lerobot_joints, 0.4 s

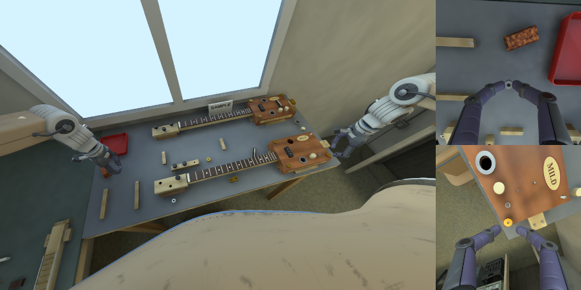R joints 74 84 -95 85 -68 0 118, 267 -589 103, 0 0 -100, 90 -45 0, 25, tips 0 -21 146, 0 21 146. L joints 82 31 -117 66 -59 6 -46, 446 341 51, 0 0 -100, 99 10 0, 10, tips 0 14 145, 0 -12 146. Torso joints 650. Base. Head -14 57. Camera 83 -19 646, 52 -13 -84, -25 -97 0
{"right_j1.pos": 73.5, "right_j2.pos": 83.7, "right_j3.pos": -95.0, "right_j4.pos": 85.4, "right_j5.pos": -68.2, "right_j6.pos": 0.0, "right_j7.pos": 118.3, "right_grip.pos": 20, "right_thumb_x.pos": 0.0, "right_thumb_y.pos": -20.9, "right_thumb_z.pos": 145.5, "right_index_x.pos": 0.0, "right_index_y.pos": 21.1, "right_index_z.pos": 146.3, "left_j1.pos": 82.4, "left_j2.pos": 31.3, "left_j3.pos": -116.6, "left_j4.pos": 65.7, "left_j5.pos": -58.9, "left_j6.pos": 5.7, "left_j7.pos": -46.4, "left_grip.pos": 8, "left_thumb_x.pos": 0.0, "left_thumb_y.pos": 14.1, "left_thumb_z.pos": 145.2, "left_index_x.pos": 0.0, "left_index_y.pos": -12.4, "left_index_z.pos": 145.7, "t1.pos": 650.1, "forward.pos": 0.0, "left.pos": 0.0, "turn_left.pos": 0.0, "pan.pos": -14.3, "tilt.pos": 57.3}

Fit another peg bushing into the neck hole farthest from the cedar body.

{"right_j1.pos": 73.4, "right_j2.pos": 83.6, "right_j3.pos": -95.1, "right_j4.pos": 85.2, "right_j5.pos": -68.0, "right_j6.pos": 0.0, "right_j7.pos": 118.2, "right_grip.pos": 20, "right_thumb_x.pos": 0.0, "right_thumb_y.pos": -20.8, "right_thumb_z.pos": 145.5, "right_index_x.pos": 0.0, "right_index_y.pos": 20.8, "right_index_z.pos": 146.2, "left_j1.pos": 89.0, "left_j2.pos": 33.4, "left_j3.pos": -114.1, "left_j4.pos": 86.4, "left_j5.pos": -65.1, "left_j6.pos": 0.7, "left_j7.pos": -32.6, "left_grip.pos": 0, "left_thumb_x.pos": 0.0, "left_thumb_y.pos": 5.2, "left_thumb_z.pos": 141.7, "left_index_x.pos": 0.0, "left_index_y.pos": 1.2, "left_index_z.pos": 139.7, "t1.pos": 650.9, "forward.pos": 0.1, "left.pos": 0.0, "turn_left.pos": 0.0, "pan.pos": -14.3, "tilt.pos": 57.3}
